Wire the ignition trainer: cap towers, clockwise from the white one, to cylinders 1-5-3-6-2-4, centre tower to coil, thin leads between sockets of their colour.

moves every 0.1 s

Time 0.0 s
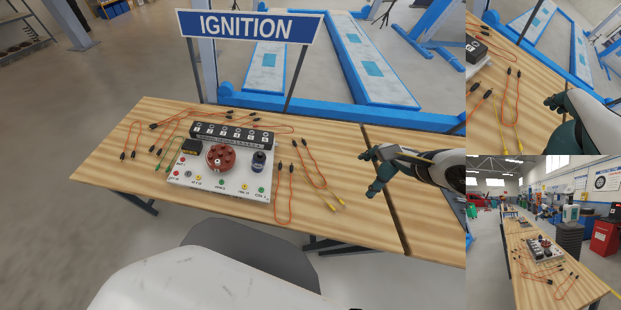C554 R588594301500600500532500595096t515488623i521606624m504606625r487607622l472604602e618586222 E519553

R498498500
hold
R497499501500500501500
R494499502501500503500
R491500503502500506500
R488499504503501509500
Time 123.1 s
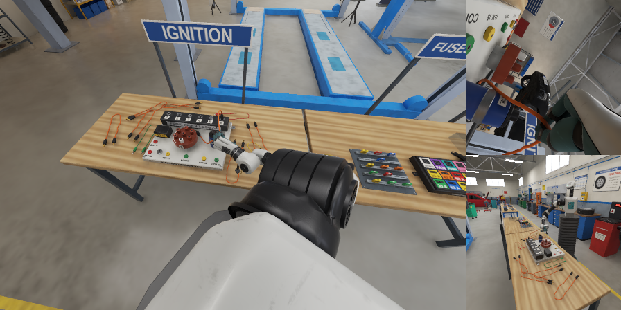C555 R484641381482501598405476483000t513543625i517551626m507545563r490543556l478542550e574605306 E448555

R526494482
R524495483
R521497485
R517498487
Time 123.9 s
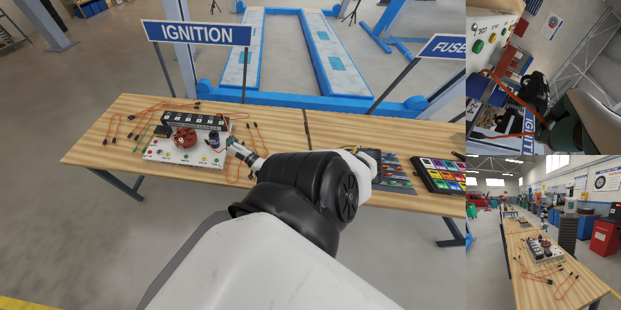C555 R497639373482501598405476483000t514542625i517551626m507545563r490543556l478542550e585592305 E448555

hold
hold
R501498495
R503498494
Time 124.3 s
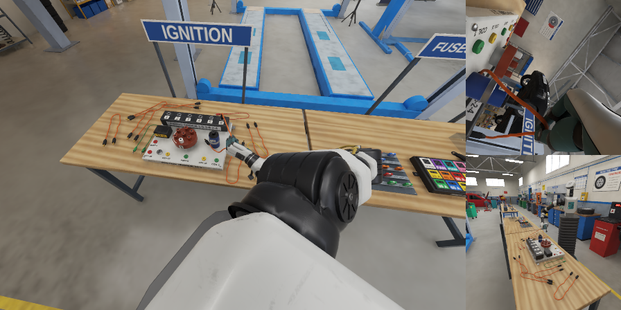C555 R498639373482501598405476483000t514542625i517551626m507545563r490543556l478542550e585592305 E448555

R504498493
R504498492
R504498492
R504498492
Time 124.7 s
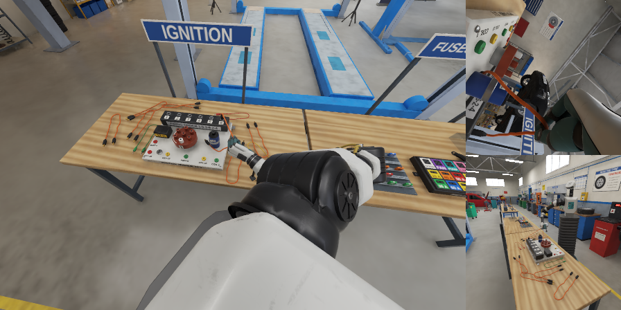C555 R499639371482501598404476483000t514542625i517551626m507545563r490543556l478542550e586591305 E448555

R505498491
R505498491
R505498492
R504498491
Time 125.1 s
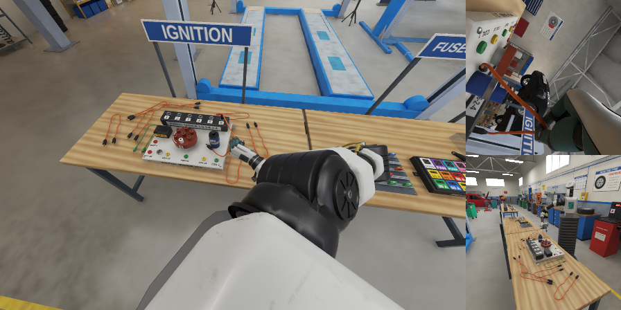C555 R502640370482501598404476483000t514543625i517551626m507545563r490543556l478542550e587589305 E448555

R505498490
R505498490
R505498491
R505499491
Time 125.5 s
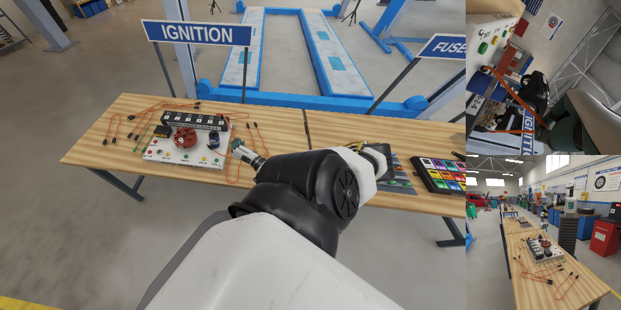C555 R504640369482501598404476483000t514543625i518552626m507545563r490543556l478542550e588587305 E448555

R505499491
R499498499500500500500
hold
hold
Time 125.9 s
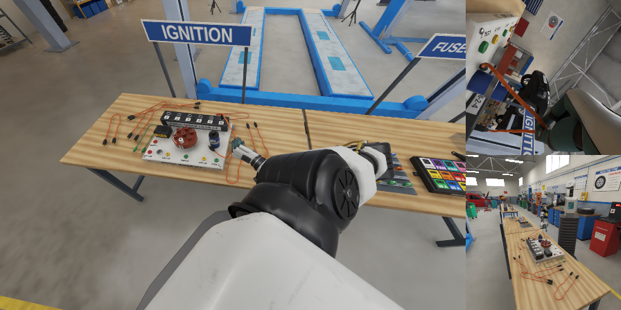C555 R504640369483502598404476484000t514543625i518552626m507545563r490543556l478542550e588587306 E448555

hold
hold
hold
R499499499
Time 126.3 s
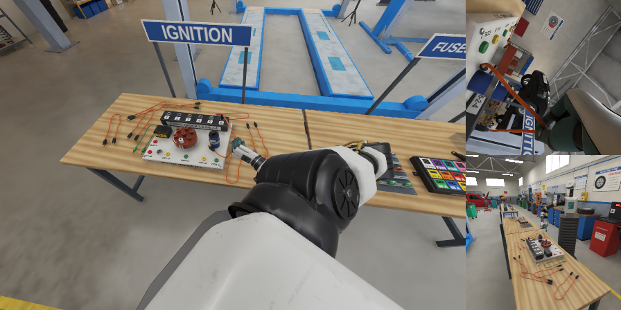C555 R504640370483502598404475484000t514543625i518552626m507545563r490543556l478542550e588587306 E448555

R498500501t502510496i501489495m500499502r500499502l500499501
Rt501489500i498510500m500499506r500496504l501498505
Rt501473500i498526500m500497509r500498508
Rt501470500i498530500m500499509r500499505l501498507
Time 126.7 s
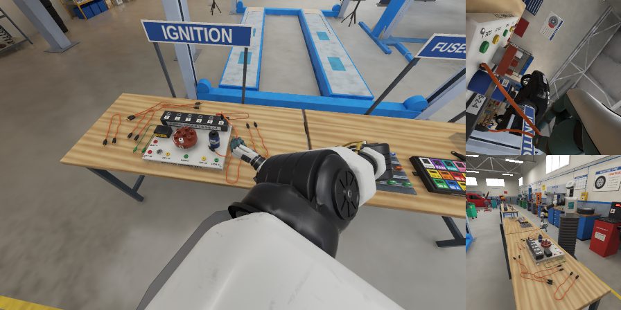C555 R504640370482501598405475483012t515528625i516567626m507543570r490540562l479540555e588588306 E448555

R498499499t500479499r500500503
R499497495t500491499i500508499r500500502l500500504
R500494490r500500502
R501493486i500499500r500500502
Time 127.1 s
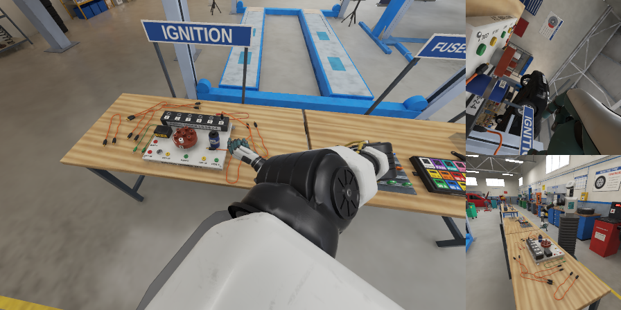C555 R504639368482501598405475483034t515513624i515581625m507543574r490540564l479539559e588587306 E448555

R501493486r500500502
R501492486
R500492486
R501493486
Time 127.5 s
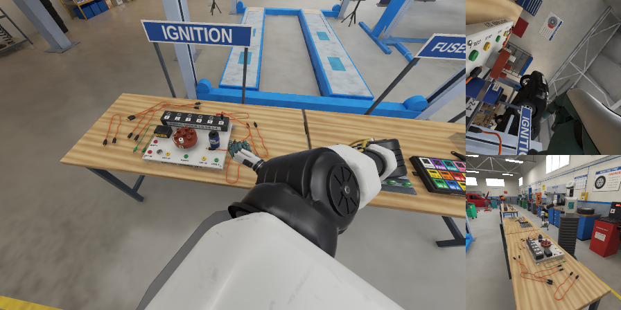C555 R505636362482501598405475483034t515513624i515580625m507543574r490540566l479539560e590583305 E448555

R501493486
R501493486
R500493487
R500495492
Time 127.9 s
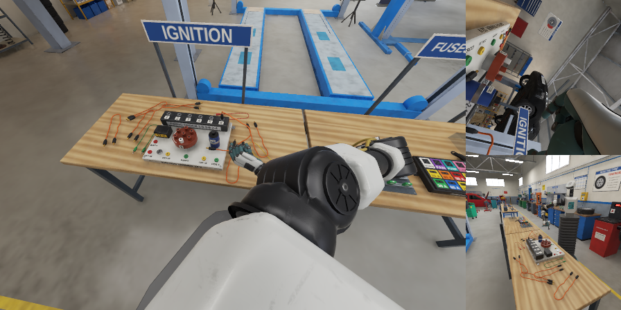C555 R506634356482501598405475483034t515513624i515580625m507543574r490540566l479539560e592581304 E448555

hold
hold
hold
R498499500
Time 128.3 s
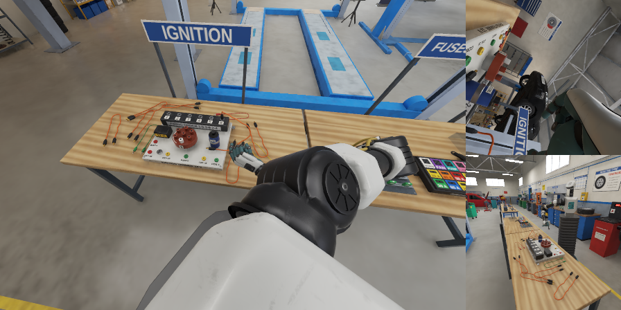C555 R506633356482501598405475483034t515513624i515580625m507543574r490540566l479539560e592580304 E448555

hold
R498499500
hold
R498500500
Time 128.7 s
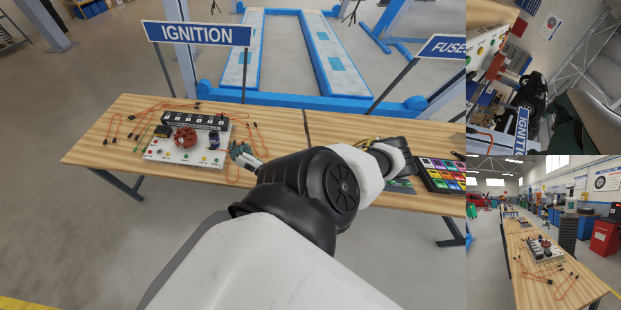C555 R506634356482501598405475483034t515513624i515580625m507543574r490540566l479539560e592581304 E448555

hold
hold
hold
R492501504496505504500t500511500i500489500
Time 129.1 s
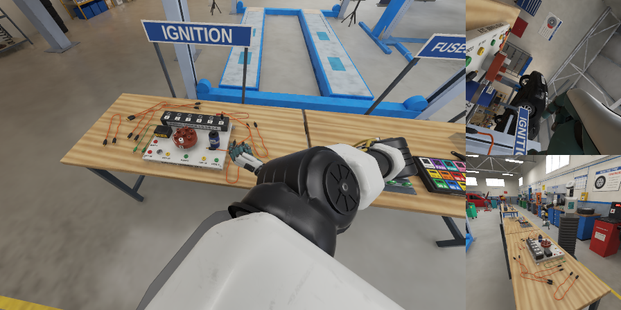C555 R506634356482501598405475483034t515513624i515580625m507543574r490540566l479539560e592581304 E448555

R484504508492510508500t500504500i500496500l500500499
R478506512488514512500t501513498i501488498m500500498r500500498l500500498
R474508515485517515500t500503500i500495500m499500500r499500500l500499500
R471510518483519517500t500503500m500500501r500500501l500500501
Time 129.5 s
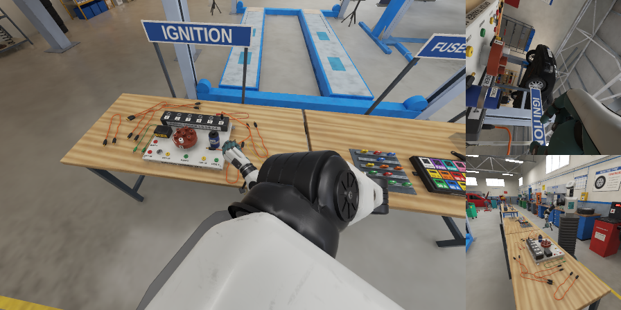C555 R497638362504519598411456512018t515524624i515569625m506543573r490540565l478539559e586600289 E448555

R470510519482520518500t500501501r500500501
R469510520482520519500t501506499i501493499m500501500r500500499l501500500
R470510520482520518500t501517496i502483495m500500497r500500497l501500497
R472510519483519517500t499500500i500501500m499500500r500501500l501500500
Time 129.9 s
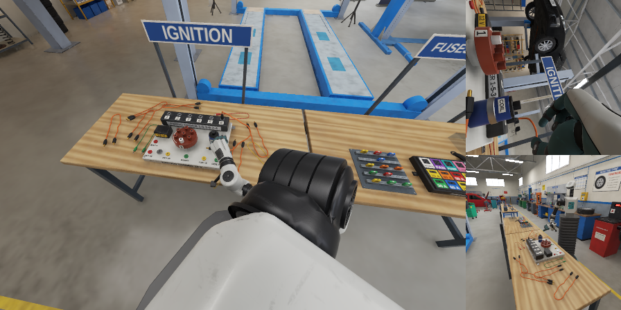C555 R487643369521544587431444545009t516529623i516562624m506544573r490540565l479539559e561623276 E448555

R475509517484517516500m500500501r500500501
R480507515487514513500t499491502
R485506511491510509500
R491503506495505505500
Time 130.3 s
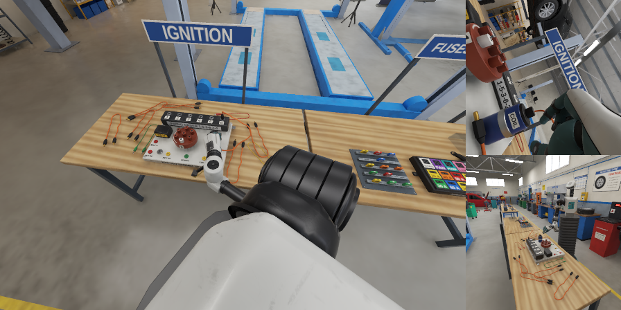C555 R479648375527565571455444569016t515525624i515569625m506544574r490540566l479539560e541631275 E448555

hold
hold
hold
hold
hold
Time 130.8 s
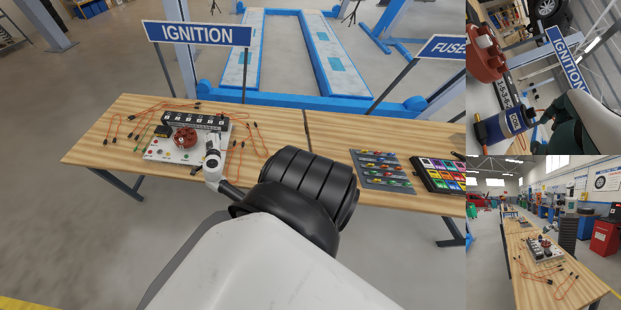C555 R478648376527566570456444570017t515525624i515569625m506544574r490540566l479539560e539631275 E448555

R500499499
hold
R500498499
hold
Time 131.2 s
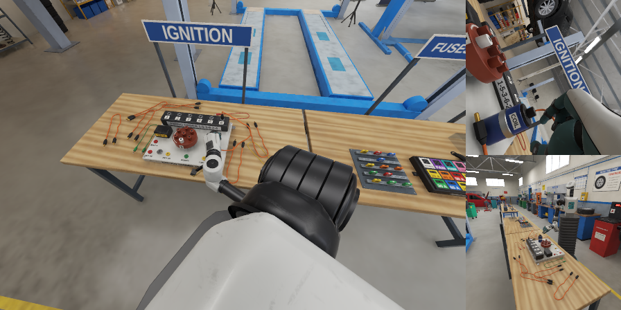C555 R479648375527566570456444570017t515525624i515569625m506544574r490540566l479539560e539631275 E448555

hold
hold
B497498500
B490494500
B480488499
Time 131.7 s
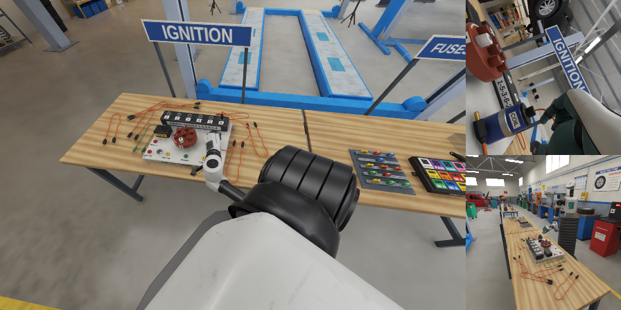C555 R479648375527566570455444570017t515525624i515569625m506544574r490540566l479539560e541631275 E448555

B472484498
B470482498
B474484499
B483489500
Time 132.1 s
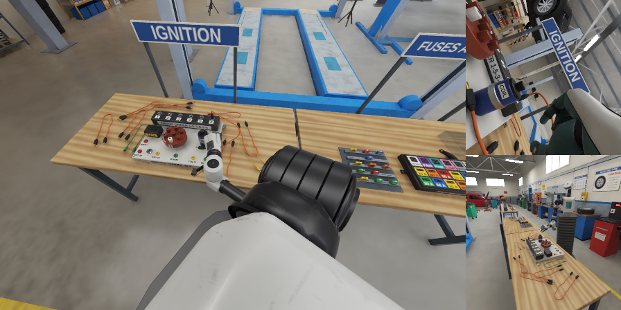C555 R479648376526566570456444570017t515525624i515569625m506544574r490540566l479539560e540631275 E448555

hold
hold
hold
hold
